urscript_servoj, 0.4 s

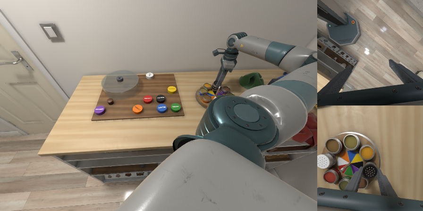R joints 92 115 -96 91 -91 86 -50, 209 -810 72, 0 0 -100, 44 -90 0, 46. L joints -1 116 14 129 118 -83 41, 379 422 273, 0 0 -100, 0 100 0, 128. Torso joints 731. Base. Head -51 49. Camera 101 -61 573, 42 -51 -75, -77 -64 0
servoj([1.5978, 2.0124, -1.6739, 1.5839, -1.5852, 1.4935, -0.8804]) # right
rq_move(163) # right
servoj([-0.0215, 2.0169, 0.2451, 2.2581, 2.0525, -1.4500, 0.7192]) # left
rq_move(0) # left
set_torso([0.731])
set_base([0.000, 0.000, 0.0000])
set_head([-0.8815, 0.8483])

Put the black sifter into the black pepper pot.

servoj([1.5966, 2.0089, -1.6964, 1.5795, -1.5841, 1.4715, -0.8808]) # right
rq_move(123) # right
set_base([0.000, 0.000, -0.0004])
